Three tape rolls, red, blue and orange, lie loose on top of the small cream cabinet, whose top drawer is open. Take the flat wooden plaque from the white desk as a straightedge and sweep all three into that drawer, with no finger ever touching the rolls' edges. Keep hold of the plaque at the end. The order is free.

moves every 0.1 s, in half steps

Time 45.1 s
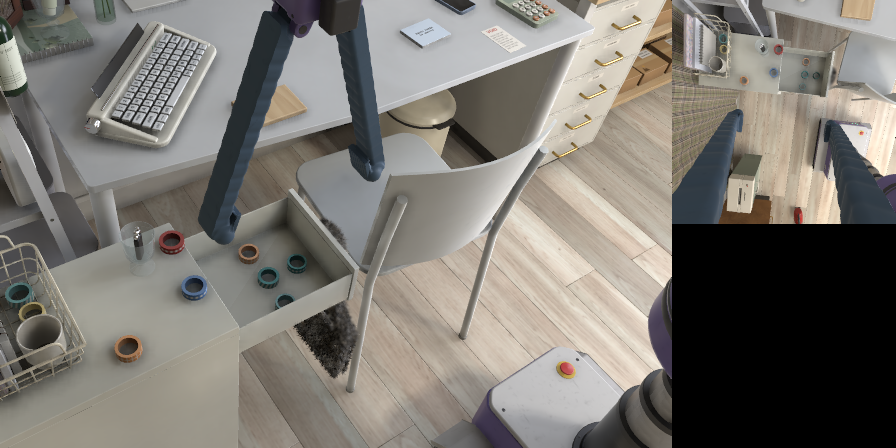C548 R504655398500600500582500557190e598496404

R501498498
R501500506498502499500
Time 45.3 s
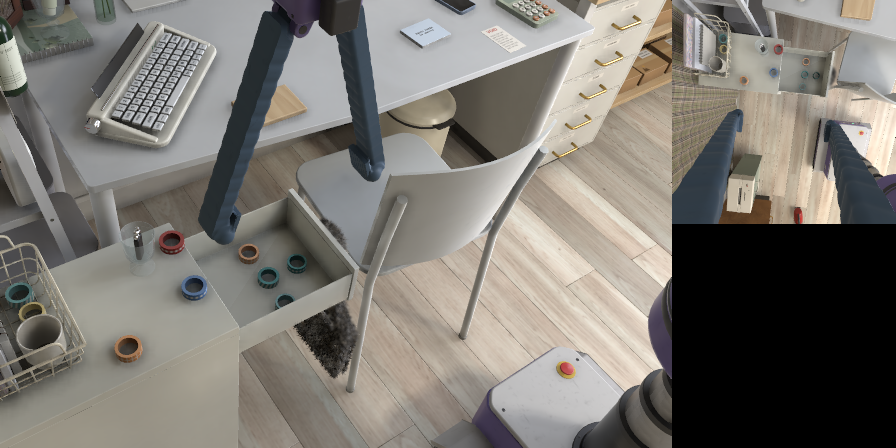C548 R504655398500600500582500557190e598496405

R501504516497506498500
R501510536492512497500
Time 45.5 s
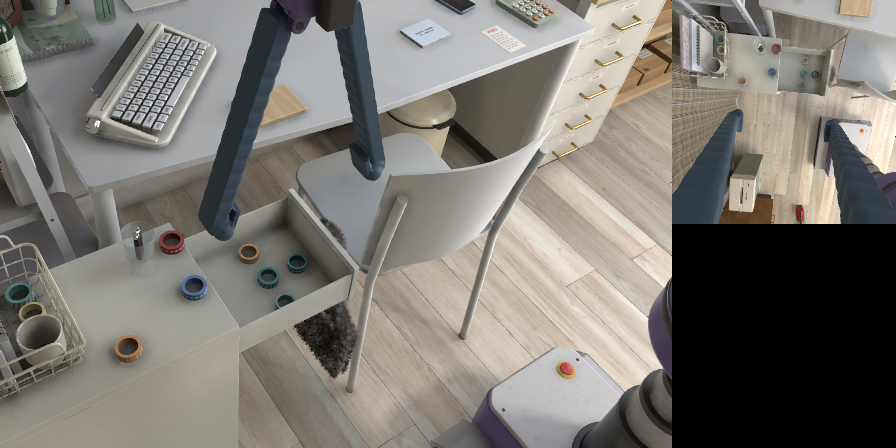C548 R504656400501600498584500554190e597497406

R501520556489518494500
R501528576484524491500
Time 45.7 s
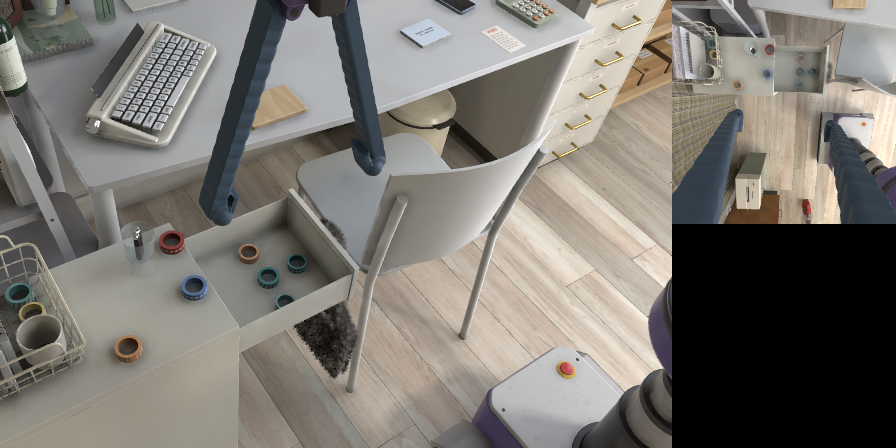C548 R504659407503600493588500548190e595498411

R500536593480530490500
R501542606476536492500
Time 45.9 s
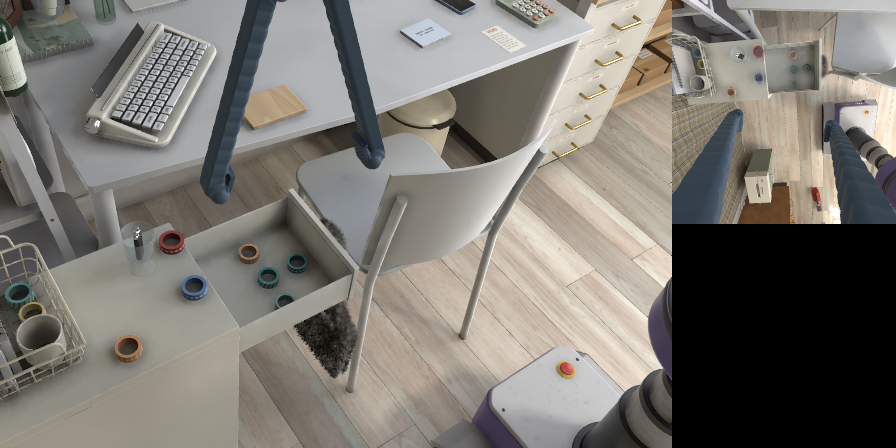C548 R504663418506599485593500537190e591503420

R503542610476536492500
R501544608476536495500
